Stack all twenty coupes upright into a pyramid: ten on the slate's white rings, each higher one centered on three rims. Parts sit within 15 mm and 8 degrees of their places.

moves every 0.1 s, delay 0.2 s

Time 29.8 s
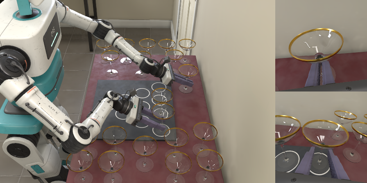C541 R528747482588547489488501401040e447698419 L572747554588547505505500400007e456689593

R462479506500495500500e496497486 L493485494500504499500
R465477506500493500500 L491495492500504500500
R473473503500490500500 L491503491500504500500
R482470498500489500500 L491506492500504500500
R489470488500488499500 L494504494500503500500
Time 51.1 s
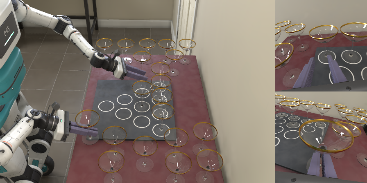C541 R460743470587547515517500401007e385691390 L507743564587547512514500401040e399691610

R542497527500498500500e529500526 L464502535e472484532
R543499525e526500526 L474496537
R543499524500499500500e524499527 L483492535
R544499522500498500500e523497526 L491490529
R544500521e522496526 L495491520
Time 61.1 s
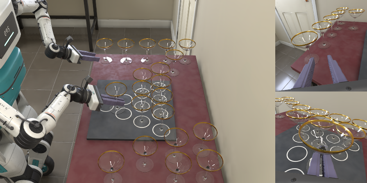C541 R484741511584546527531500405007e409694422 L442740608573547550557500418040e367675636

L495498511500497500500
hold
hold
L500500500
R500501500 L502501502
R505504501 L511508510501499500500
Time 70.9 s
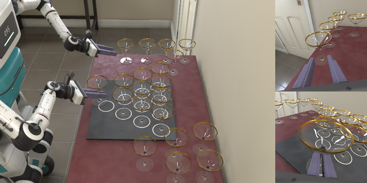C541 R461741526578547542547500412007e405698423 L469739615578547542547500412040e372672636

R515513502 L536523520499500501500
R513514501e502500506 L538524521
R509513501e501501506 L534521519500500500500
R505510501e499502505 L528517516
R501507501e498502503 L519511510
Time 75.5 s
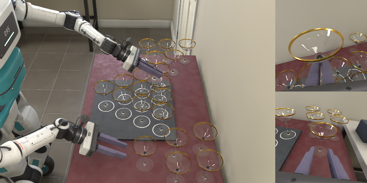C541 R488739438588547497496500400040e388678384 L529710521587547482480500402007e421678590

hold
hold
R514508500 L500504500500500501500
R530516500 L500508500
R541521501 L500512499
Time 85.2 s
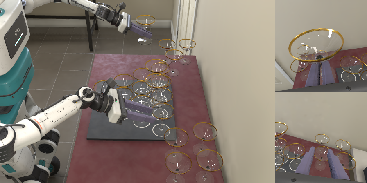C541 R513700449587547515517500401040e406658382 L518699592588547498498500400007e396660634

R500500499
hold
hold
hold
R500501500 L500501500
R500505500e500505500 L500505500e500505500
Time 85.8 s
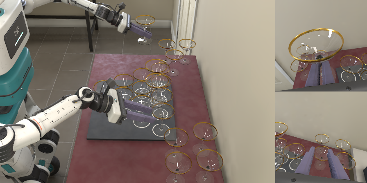C541 R514700448587547515517500401040e406658382 L519700592588547498498500400007e396660634

R500512500e500512500 L500511500e500512500
R500518500e500518500 L500518500e500518500
R500523500e500522500 L500523500e500521500
R500526500e500524500 L500526500e500523500
R500525500e500524500 L500524500e500523500
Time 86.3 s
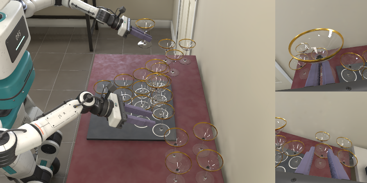C541 R514708448587547515517500401040e406665382 L519708592588548498498500400007e396667634

R500522500e500523500 L500522500e500523500
R500522501e500522500 L499522500e500523500
R500521500e500522500 L499521500e500522500
R500521500e500522500 L500521500e500522500
R499521500e500521500 L500521500e500522500
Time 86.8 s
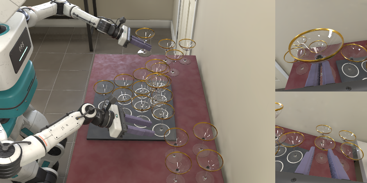C541 R514721448587547515517500401040e406678382 L519721592588547498498500400007e396680634

R499522500e500521500 L500522500e500522500
R500521500e500522500 L500521500e500521500
R500520500e500521500 L500519500e500520500
R500516500e500518500 L500515500e500519500
R500509500e500512499 L500509500e500513501
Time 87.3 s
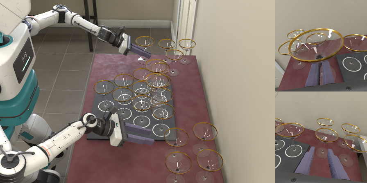C541 R514733448587547515517500401040e406690382 L519732592588547498498500400007e396692634

hold
hold
hold
hold
hold
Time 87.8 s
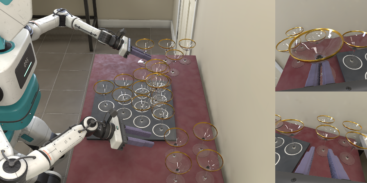C541 R514735448587547515517500401040e406693382 L519735592588547498498500400007e396695634

R502503499500501500500 L500496497500502500500
R505505499500503500500 L501491494500504500500
R508507499500505500500 L502485491500507500500
R510508499500506500500 L502479487500509500500
R510509497500506500500 L502471481500510500500
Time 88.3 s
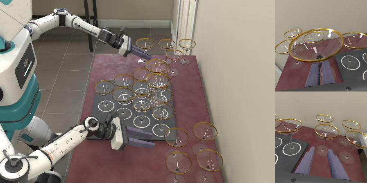C541 R516737448588547511513500401040e408694384 L519731590588547493492500400007e396693634

R508507498500505500500 L502466474500510499500
R504504499 L503466468500507499500
R501501500500501500500 L504469463
L506476458500499500500
L509484456500496500500
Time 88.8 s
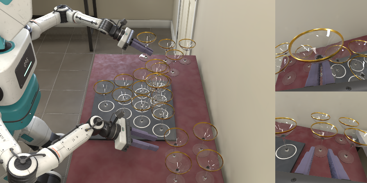C541 R519739447588547505506500400040e412697387 L520714575586547481478500402007e402689632

L510493460500495500500
L510497465500494500500
R500500500 L508500473500495500500
L505502480500497499500
L503502490
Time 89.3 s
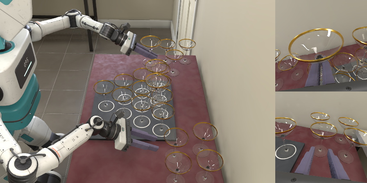C541 R519740447588547505505500400040e412697387 L525710554587547489487500401007e419691619

L501501497
hold
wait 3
L499500500
hold
hold
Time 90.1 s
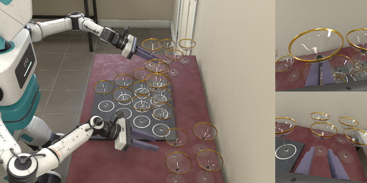C541 R519740447588547505506500400040e412697387 L526711552588547489488500401007e421692617

hold
R515507501 L504504496500499501500
R530515502 L507508491
R540522504 L509512489
R543523503 L508513489
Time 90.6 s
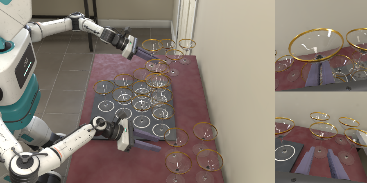C541 R526743447588547505505500400040e415698391 L527713550587548490488500401007e422692615

R540521503 L506511492
R532517503 L503510496
R521511503 L501507498
R512506501 L500504499
L500501500499500500500
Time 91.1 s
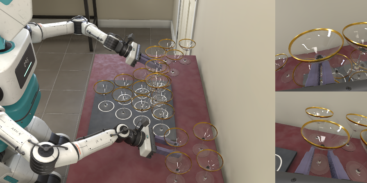C541 R544753448588547505506500400040e424702404 L530719546587547490489500401007e425695612

hold
R500500500
R500500500499500500460 L500501500500500500533
hold
hold
hold
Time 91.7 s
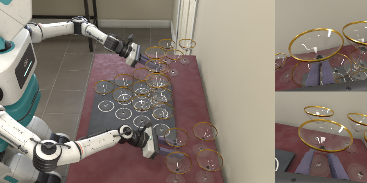C541 R545753448588547505506500400040e425703405 L530719546588547490488500401007e424696612

L500500500
hold
L499499500
R500495500 L495497501
R499489501 L491495501
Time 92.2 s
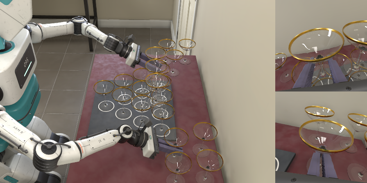C541 R545753448588547505506499400007e425703405 L530719546587547490488499401040e424696612

R494481503 L484491501
R486476505500499500500 L478488503
R476473508501498500500 L474486505500499500500
R466474511501497500500 L474487508500498500500
R459476515500495500500 L479493513500497500500
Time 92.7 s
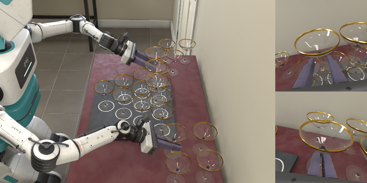C541 R541745450588547505507499400007e423698400 L521715547588547490489499401040e420694617

R456477517500494500500 L487499519501495500500
R456476519500494500500 L496504528500493501500
R456475521500495500500 L502505535500493501500
R458475525500495500500 L506509542500493500500
R460473528500494500500 L509513547500494500500
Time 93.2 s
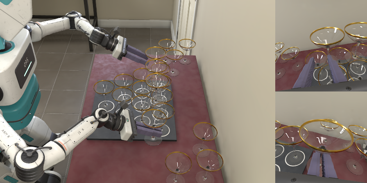C541 R518731459587547514516500401007e415693389 L514713558588547498497500400040e414693623

R464473530500495501500 L512520546500496500500
R467472534500496501500 L514525542500498500500
R473474540500496500500 L517531537
R480477545500496500500 L520533532500499500500
R489483550500496500500 L522533525
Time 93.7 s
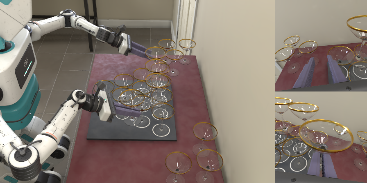C541 R499717476586547521524500403007e418687392 L521723582588548504505500400040e405695629

R497489552500497500500e528490542 L521530519
R503494549500498500500e524493540 L517523513
R507498543500498500500 L513514509
R508500533501498500500 L507508504
R507501523
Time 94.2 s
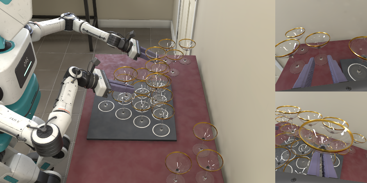C541 R496710502584547526529499404007e432683412 L532738593588548505506499400040e408699626

R503501512
hold
R500499500
hold
hold
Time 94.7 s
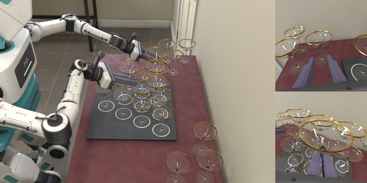C541 R499711511584547527531500405007e434684418 L533739594588548505506500400040e408699626

hold
hold
R499499500
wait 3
R506504500 L514507502501500499500
R512508501 L530515503
R515513502500499500500 L541523502
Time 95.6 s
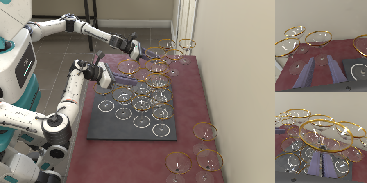C541 R499710511584547527531500405007e434684418 L533739594588547505506500400040e409700625

R513514501 L545523503
R509513500 L540521503
R505510500 L532517502
R502507500 L522511502
R500504500 L513505501
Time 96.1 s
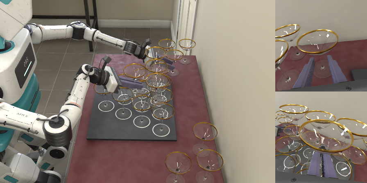C541 R505717511584547528531500405007e434688419 L555751595588547505506500400040e425704608

L505501501
L501501500
R500500500
R500500500500500500533 L500500500500500500460
hold
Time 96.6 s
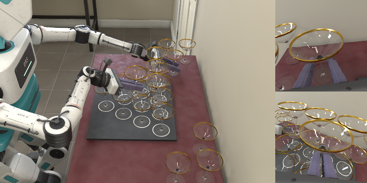C541 R505719511584547528531500405007e434688419 L560753595588547505506500400040e428704603

hold
hold
hold
hold
hold
hold
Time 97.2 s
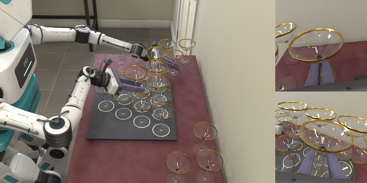C541 R505719511584547528532500405040e434688419 L559753595588547505506500400007e428704603

R498499499 L500498500
R494497497 L499493500
R488493495 L495485500500501500500
R481489493 L489479500500502500500
R477487490500501500500 L481476500500503500500
R476488485 L473474499500504500500
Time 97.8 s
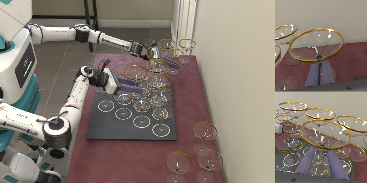C541 R502717510584547528532500405040e433687416 L558749595588547505505501400007e425701608

R480492479499502500500 L466472497500505500500
R487498472499505500500 L462471492500505500500
R496504464500506500500 L460471486499505500500
R504510457500507500500 L461471481499505500500
R510514452500509500500 L462471477500505500500
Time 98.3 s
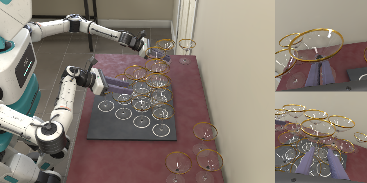C541 R491713499585547523527500404040e429686406 L541735593589546498497501400007e411695625

R515515451500509500500 L463473473500505501500
R517516451500509500500 L463476471500505501500
R519516451500509500500 L463477469500505500500
R519517452500509500500 L464479467499505500500
R520517452500509500500 L464482465499506500500
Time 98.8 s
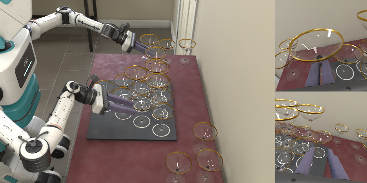C541 R498720472588547510511500401040e418689392 L520720580588547490489501401007e400689633

R520518452500509500500 L466484462500507500500
R521517452500509500500 L469486459500507501500
R521518453500508500500 L474489455500507501500e511496495
R520517453500508500500 L481493452500508500500e519497490
R519517455499508500500 L491496453500509500500
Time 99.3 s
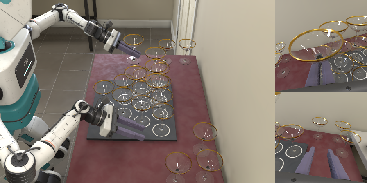C541 R509730446588547495495500400040e409692384 L501711561586547480477500403007e399687634

R517515460499508500500 L501500457500508500500
R514512468500507500500 L507501464499506500500
R510509476500505500500 L509502474499505500500
R506505485 L506502485500503500500
R503502494 L503501494
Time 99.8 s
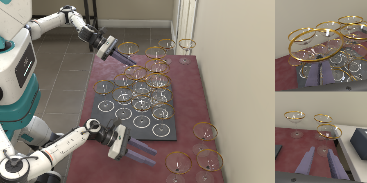C541 R517738424587547483481500402040e407694383 L499710538583547469465500406007e412688626

hold
hold
hold
hold
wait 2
R499500501
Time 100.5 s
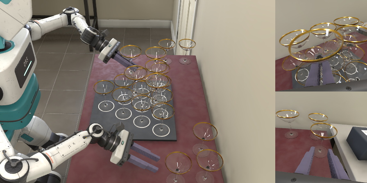C541 R519739422587547482480499402040e407694383 L500711535582547468463500407007e413689625

hold
R500500500
hold
R502501499 L500500499
R514508497501501500500 L505504497
R527516494 L510508494
R538522492e520506519 L513512493500501500500
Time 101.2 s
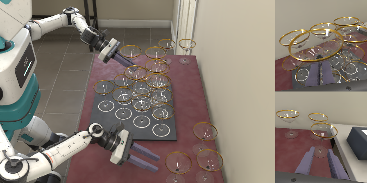C541 R519739421587547482480500402040e408695384 L500711535582547468463501407007e414689624

R543524491 L512512494
R540520492 L508512495
R531517494 L504510497
R521511496 L502506499
R512506498 L501503500
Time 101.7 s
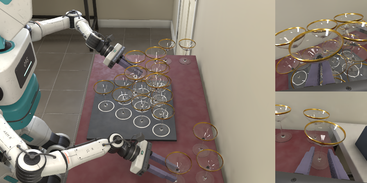C541 R540751417586547482479500402040e419699395 L506717532582547467462500407007e417692621

R505502499 L500502500
hold
L499500500
R500500500500500500460 L499500500500500500533
hold
hold
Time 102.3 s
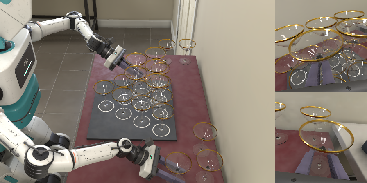C541 R544753416586547482479500402040e421700398 L506719532582547467462500407007e417693621

hold
hold
hold
hold
hold
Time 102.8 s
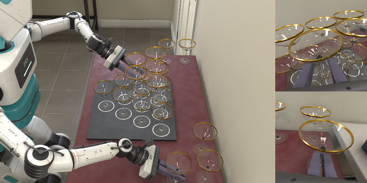C541 R544753416586547482479500402007e421700398 L506719532582547467462500407040e417693621

R500499500
R499495501 L496498502
R498489502 L491495504
R494482505500499500500 L484491506
R488478509 L479489509
R481477517500498500500 L477488513500499500500
R476475523500497500500 L478488517500498501500
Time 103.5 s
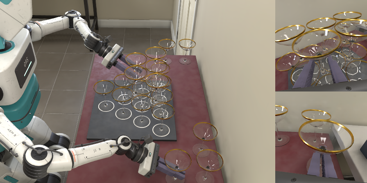C541 R542748418586547482480500402007e419697395 L501716534582547467462500407040e413691625

R472475528500496500500 L485493524500496501500
R470475532500496500500 L493499530500494500500
R470475534500496500500 L501506537500491500500
R470475535500495500500 L508510542500489500500
R471475536500495500500 L515514546500488500500
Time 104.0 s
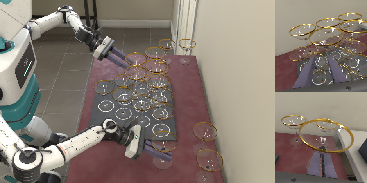C541 R528735432588547488486500401007e415692389 L493713547584547473470500405040e402688632

R471475537500495500500 L518516548500488500500
R471476538500495500500 L520517548500488500500
R470477538500495501500e508488507 L521518547500488500500
R470478538500495501500e509488508 L522519546500488500500
R470479539500495500500e511489511 L522518547500488500500
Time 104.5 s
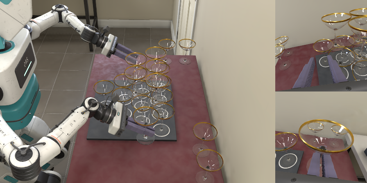C541 R512721452588546496495500400007e416687390 L503721572588547492491500400040e395690635

R471480539501495500500 L522518545500488500500
R471480539500494500500 L523519545500488500500e506504497
R470481540500494500500 L523519545500489500500e508502496
R470483541500494500500 L522517544500489500500
R471485542500493500500 L519516539501489500500
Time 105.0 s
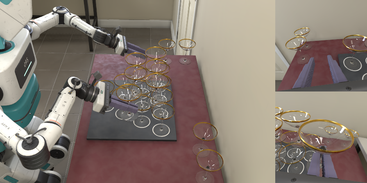C541 R496710474588546505506500400007e423681398 L516731597587547512513499401040e398692634

R472486543500493500500 L516514533501491500500
R474489545500492500500 L513510526500493499500
R476493548500491500500 L509507519500495499500
R480500549500490500500 L505503509
R484507549500489500500 L501500503500499500500
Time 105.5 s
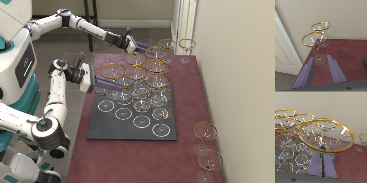C541 R481703498587547517519500402007e432677414 L525739615584547526530500404040e402695631

R491512544500490500500
R497515537501491500500 L500500499
R501514527501493500500
R502511518500495500500
R501506510500497500500
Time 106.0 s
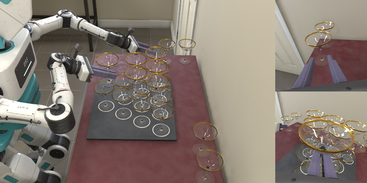C541 R476708521583547532536500407007e437680427 L526739617584547527531500405040e403695630

hold
hold
hold
hold
hold
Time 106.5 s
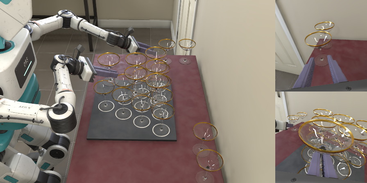C541 R477710525582546534539500408007e437681428 L526739617584547527531500405040e403695630

hold
R501500499
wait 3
R505504501 L513507505
R511509502 L527516511
R514513502500499501500 L537523514
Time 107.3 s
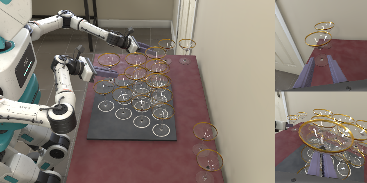C541 R478711525582546534539500408007e437682428 L528740618584547527531500405040e404696630

R512513502 L541524515
R508512501 L538521513
R504511501 L531517510
R502508500 L520511507
R500505500 L511505504
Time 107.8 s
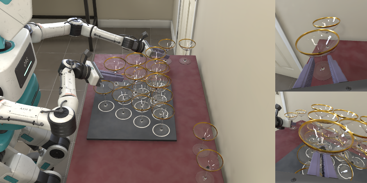C541 R483718526581547535540500408007e437685427 L548752624584547527531500405040e419702616

L505501502
hold
hold
R500500500500500500533 L500501499500500500460
hold
L500500500
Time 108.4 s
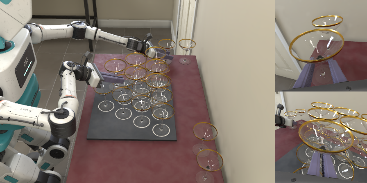C541 R483719525581547535540500408007e437686427 L551753625584547527531500405040e422702612

hold
hold
hold
R499500500 L500499500
R496498498 L499495500
R491494496 L498489499
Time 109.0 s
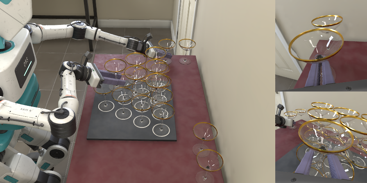C541 R483719525581547535539500408040e437686427 L551753625584547527531500405007e422702612

R484490492 L494482495500501500500
R478488489 L488478491500502501500
R477487484499501500500 L481474485500503500500
R480489479499502500500 L476471479500504500500
R489495472500503500500 L475468474500506500500
